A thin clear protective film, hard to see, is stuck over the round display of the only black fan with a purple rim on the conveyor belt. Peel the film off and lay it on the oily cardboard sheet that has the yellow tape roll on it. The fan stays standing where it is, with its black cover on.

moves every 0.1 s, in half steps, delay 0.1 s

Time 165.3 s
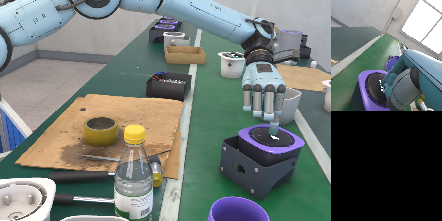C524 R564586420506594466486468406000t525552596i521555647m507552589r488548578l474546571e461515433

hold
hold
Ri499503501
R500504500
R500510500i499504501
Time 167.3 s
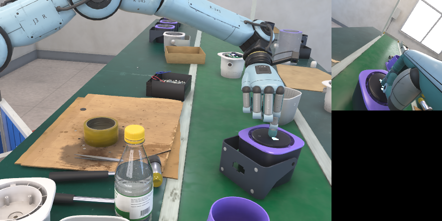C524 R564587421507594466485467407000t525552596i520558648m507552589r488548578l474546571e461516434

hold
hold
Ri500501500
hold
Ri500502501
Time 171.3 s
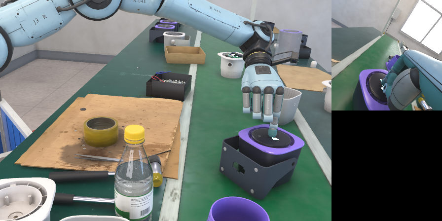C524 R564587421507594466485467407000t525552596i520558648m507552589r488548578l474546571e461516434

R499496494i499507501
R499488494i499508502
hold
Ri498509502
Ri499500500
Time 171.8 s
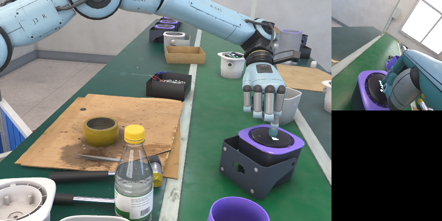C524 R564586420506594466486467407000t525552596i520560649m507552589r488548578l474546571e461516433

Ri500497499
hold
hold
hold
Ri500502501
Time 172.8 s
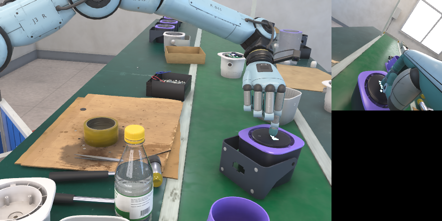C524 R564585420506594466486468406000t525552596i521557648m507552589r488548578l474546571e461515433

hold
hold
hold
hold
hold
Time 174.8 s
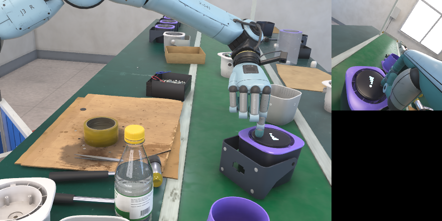C524 R556586420506594466486467407000t525552596i521557648m507552589r488548578l474546571e455510432

hold
hold
Ri499500500
hold
hold
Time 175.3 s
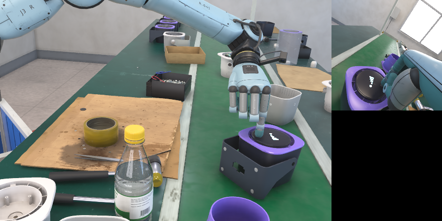C524 R556586420506594466486467407000t525552596i520557648m507552589r488548578l474546571e455510432

hold
R502498501
R503492502
R505490504
R508492506i500499500
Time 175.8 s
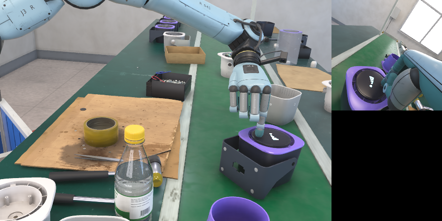C524 R556586420505594466486467407000t525552596i520557648m507552589r488548578l474546571e455510432

R506500505
R503510502
R502514501
R500518500i500501500
R500518500i500500501
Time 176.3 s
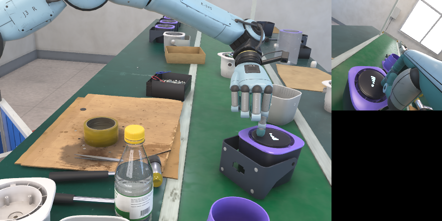C524 R557586421505594466486467407000t525552596i521557648m507552589r488548578l474546571e456511433

R500522500
hold
R498522499
hold
hold
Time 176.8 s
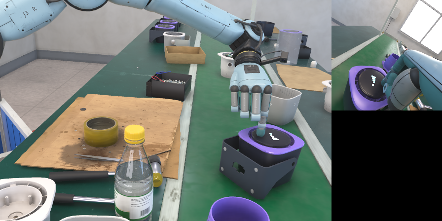C524 R557587421506594466486467407000t525552596i520557648m507552589r488548578l474546571e456512433

hold
hold
hold
R500522497
hold
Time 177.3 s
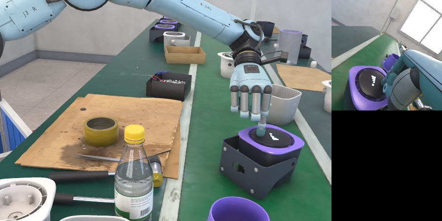C524 R557587421506594466486467407000t525552596i520557648m507552589r488548578l474546571e456511433

R500524497i500499500
R500528497
R500532497i500498499
R500536497
R498538496
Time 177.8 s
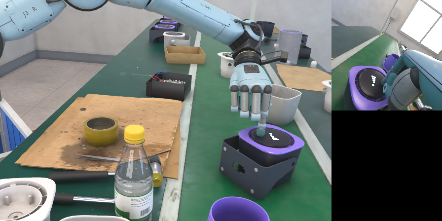C524 R557586421506594465486467407000t525552596i520558649m507552589r488548578l474546571e456512433

Ri500499500
hold
Ri500498499
Ri501496499
hold
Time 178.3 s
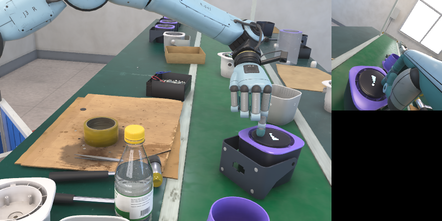C524 R557586421507594465486466407000t525552596i520559649m507552589r488548578l474546571e456512433

Ri500497499
Ri500495498
hold
Ri501495498
Ri501494498
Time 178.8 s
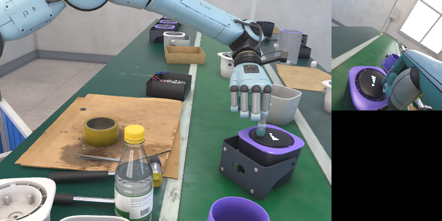C524 R557586421507593465486466407000t525552596i520558648m507552589r488548578l474546571e456512433

Ri501496499
R500526497i501494498
R500514497
R500498497i500495498
R500482497
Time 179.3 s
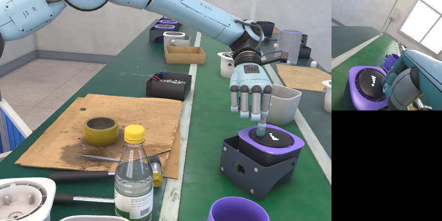C524 R557587421506594465486466407000t525552596i520557648m507552589r488548578l474546571e456512433

R504462508
R510442520i500498499
R518436539i500501500
R523440552
R525452556i500502501
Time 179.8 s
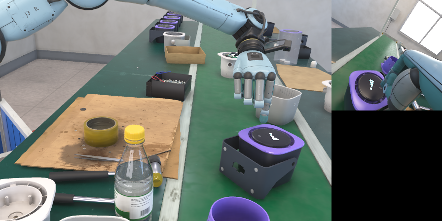C524 R559578425505594466486467407000t525551596i521552647m507552589r488548578l474546571e456511434

R522470554
R514482538
Ri499503501
hold
hold
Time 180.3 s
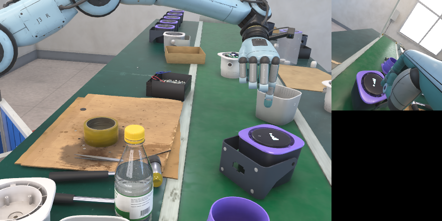C524 R562573433505594466486467407000t525552596i521556648m507552589r488548578l474546571e460515439

hold
R500500500
Ri500501500
Rt500501509i499510503
R500500500t498491535i497533506
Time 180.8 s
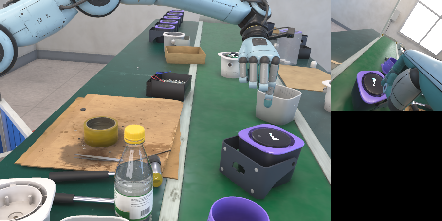C524 R562573433505594466486467407000t525552596i521556648m507552589r488548578l474546571e460515439

Rt495463551i497550504l500501500
Rt494441540i499554497l501501500
Rt495448516i500537494
Rt498469499
hold
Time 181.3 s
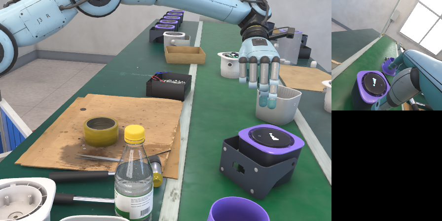C524 R562573433505594466486467407074t518494649i518621649m507552589r488548578l474546571e460515439

Rt500495499
hold
hold
hold
hold
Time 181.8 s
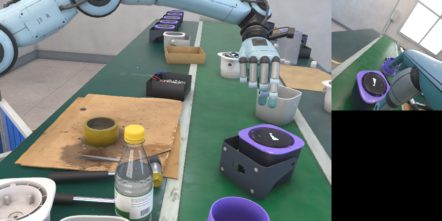C524 R562573433505594466486467407083t518487647i518624647m507552589r488548578l474547571e460515439

hold
hold
hold
hold
hold
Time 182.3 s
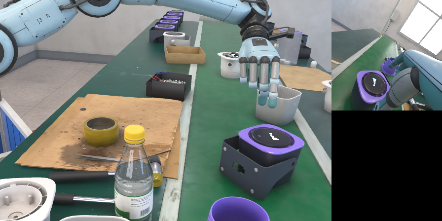C524 R562573433505594466486467407083t518487647i518624647m507552589r488548578l474547571e460515439

hold
hold
hold
hold
hold
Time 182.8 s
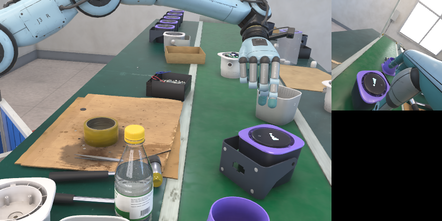C524 R562573433505594466486467407083t518487647i518624647m507552589r488548578l474547571e460515439

hold
hold
hold
hold
hold
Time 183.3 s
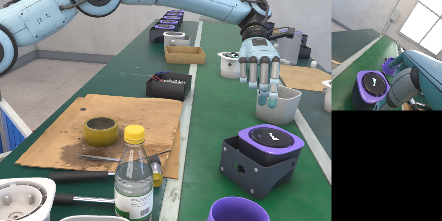C524 R562573433505594466486467407083t518487647i518624647m507552589r488548578l474547571e460515439

hold
hold
hold
hold
hold
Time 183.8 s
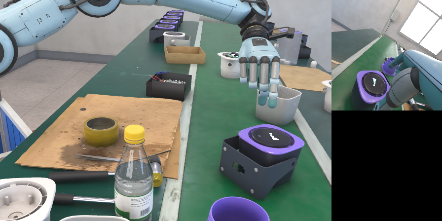C524 R562573433505594466486467407083t518487647i518624647m507552589r488548578l474547571e460515439

hold
hold
hold
hold
hold
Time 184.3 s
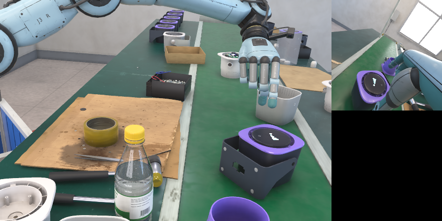C524 R562573433505594466486467407083t518487647i518624647m507552589r488548578l474547571e460515439

hold
hold
hold
hold
hold
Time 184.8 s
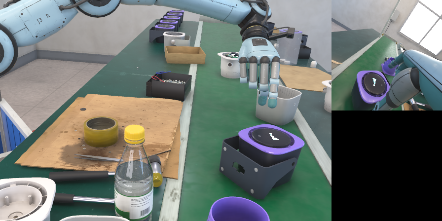C524 R562573433505594466486467407083t518487647i518624647m507552589r488548578l474547571e460515439

hold
hold
hold
R499500504494498498500t500504501i500492502
R500500510485496496500t500507501i500488502
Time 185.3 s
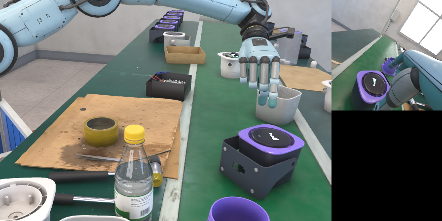C524 R562573433505594466486467407083t518487647i518624647m507552589r488548578l474547571e460515439

R499502514481494496500t500510501i500487501
R500502517476494495500t500511500i500489500
R501504516476494495500t500508500i500490500
R500506517476494495500i500490500
R501508516476494495500t500502499i500489500
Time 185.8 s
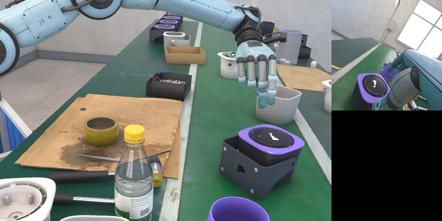C524 R562573435510588454488455411058t518502649i518604649m507552589r488548578l474547571e460517442

R499508514476494495500t500505500i500489500
R500510513475494494500t500509500i500489500
R499512514475494494500t500511500i500495500
R498514513475494494500t500511500i500495500
R499514512476494495500t500511500i500496500
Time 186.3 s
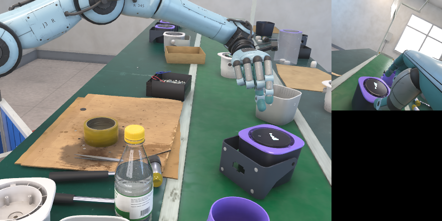C524 R563575437515579440490441420041t518512648i518590649m507552588r488548578l474547571e460520446

R500514510476494495500t500511500
R500516510476494495500t500504499i500494499
R500518510476492495500t501520496i502477494m500500497r500500498l501500498
R498520509476494495500t499500500i499500500m501500500r500500501l501500500
R500520507t499498501i499505501m500500501r500500501
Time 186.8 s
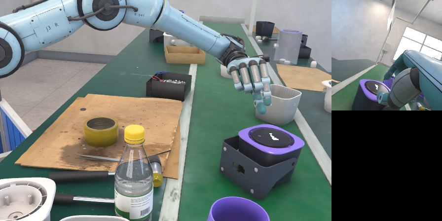C524 R563577439520568429491429430014t519531646i519573646m507552587r488548577l475547570e460524450

R500520503490498497500t499494502i499512503l500500501
R500520500
R501520498
R501522498
R500522497
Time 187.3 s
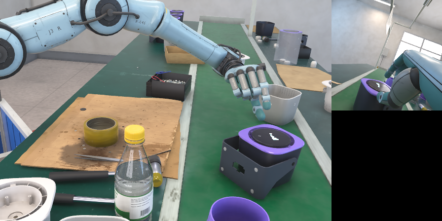C524 R563581439523563426491425434025t518525648i518585649m507552588r488548579l475546571e461527452

R500522497
R499520494
R500516490
R500510487
R499504484
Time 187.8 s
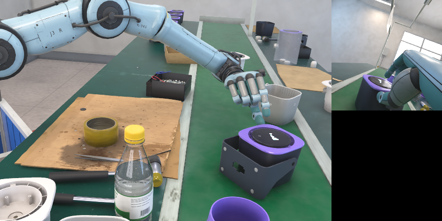C524 R563585438523563426491425434025t518525648i518585649m507552588r488548579l475546571e462529452

R500502487
R498500489
R499500492
hold
hold
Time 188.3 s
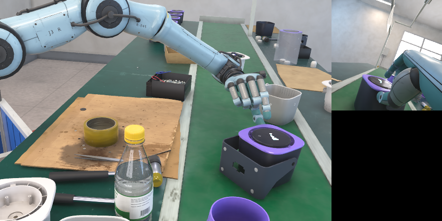C524 R563586436522563426491425434025t518525648i518585649m507552588r488548579l475546571e462528450

hold
hold
hold
hold
hold
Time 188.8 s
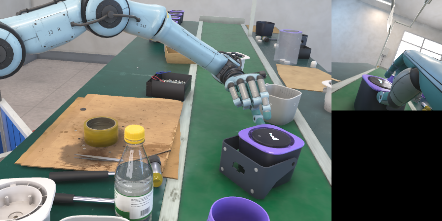C524 R563586436522563426491425434025t518525648i518585649m507552588r488548579l475546571e462528450

hold
hold
hold
hold
hold
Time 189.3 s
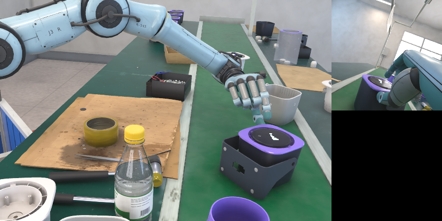C524 R563586436523563426491425434025t518525648i518585649m507552588r488548579l475546571e462528450

hold
hold
hold
hold
hold
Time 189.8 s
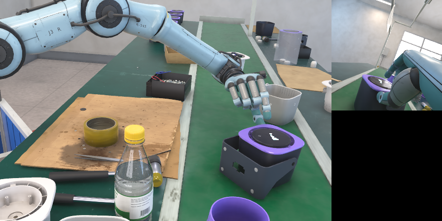C524 R563586436523563426491425434025t518525648i518585649m507552588r488548579l475546571e462528450

R500498497
R501498496
hold
hold
hold
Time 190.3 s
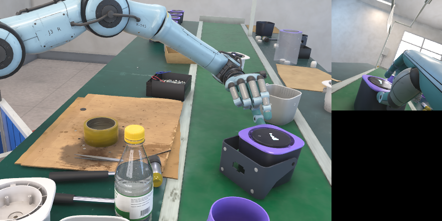C524 R563586435522563426491425434025t518525648i518585649m507552588r488548579l475546571e462528450

hold
R500500500
hold
hold
hold
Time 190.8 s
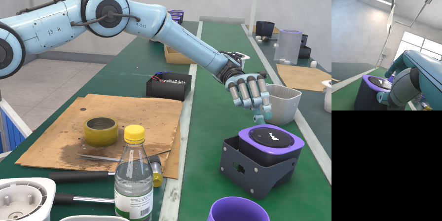C524 R563586435523563426491425434025t517525648i518585649m507552588r488548579l475546571e462528450

Rt501501499
hold
hold
hold
hold
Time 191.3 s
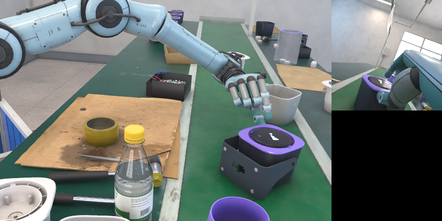C524 R563586435522563426491425434025t518526647i518585649m507552588r488548579l475546571e462528450

hold
hold
hold
Rt500500501
hold
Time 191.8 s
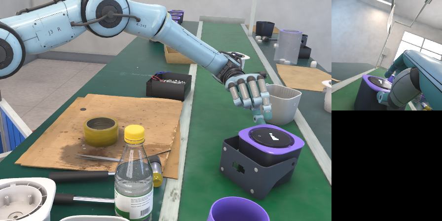C524 R563586435522563426491425434025t518526647i518585649m507552588r488548579l475546571e462528450

hold
hold
hold
hold
hold
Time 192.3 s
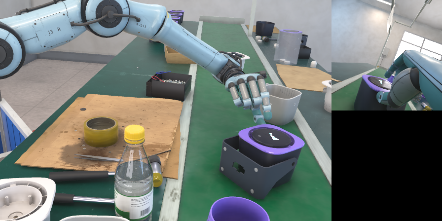C524 R563586435523563426491425434025t518526648i518585649m507552588r488548579l475546571e462528450

hold
hold
hold
hold
Rt500501499
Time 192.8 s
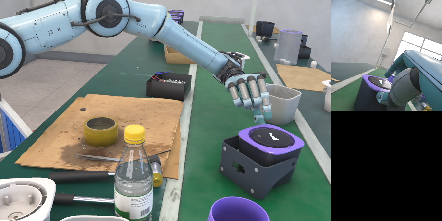C524 R563586435523563426491425434025t518526648i518585649m507552588r488548579l475546571e462528450

hold
hold
hold
hold
hold
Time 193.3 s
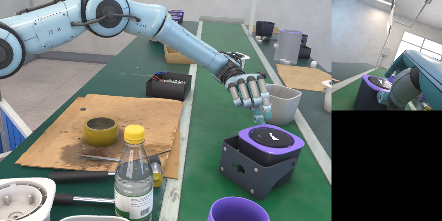C524 R563586435522563426491425434025t518526648i518585649m507552588r488548579l475546571e462528450

hold
hold
hold
hold
Rt500500501
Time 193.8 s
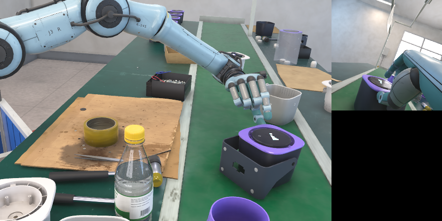C524 R563586435522563426491425434025t518526648i518585649m507552588r488548579l475546571e462528450

hold
hold
hold
hold
hold
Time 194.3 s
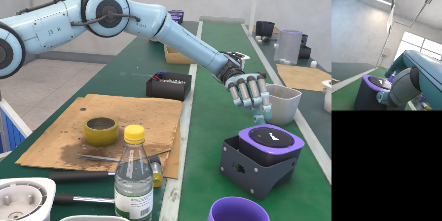C524 R563586435523563426491425434025t518526649i518585649m507552588r488548579l475546571e462528450

hold
hold
Rt499501499
hold
hold
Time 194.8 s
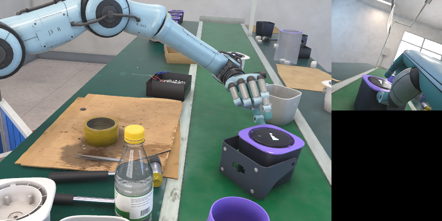C524 R563586435523563426491425434025t518526648i518585649m507552588r488548579l475546571e462528450

hold
hold
Rt500501500
hold
Rt501500500
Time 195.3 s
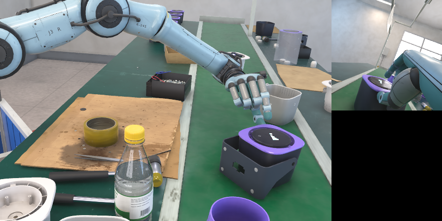C524 R563586435523563426491425434024t517526648i518585649m507552588r488548579l475546571e462528450

hold
hold
hold
R499494502
R500490503
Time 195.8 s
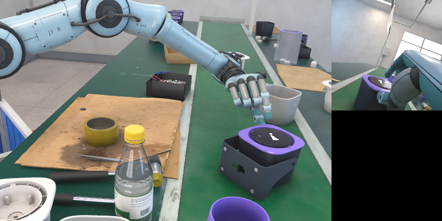C524 R563586435522563426491425434025t518526648i518585649m507552588r488548579l475546571e462528450

R500486503
R500486503
R500486500
R498486499
R498488496
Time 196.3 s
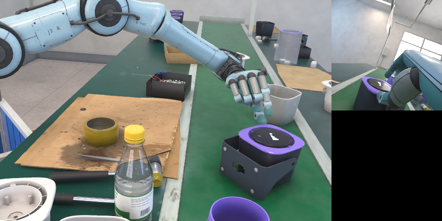C524 R563583436522563426491425434025t518526648i518585649m507552588r488548579l475546571e462527450

R499488494
R500490493
R500492493
R500492490
R500494487
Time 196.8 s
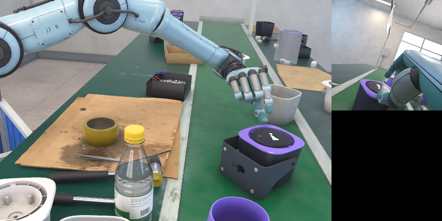C524 R563581435522563426491425434025t518526648i518585649m507552588r488548579l475546571e461526449

R501494486
R502494487
R503496490
hold
hold
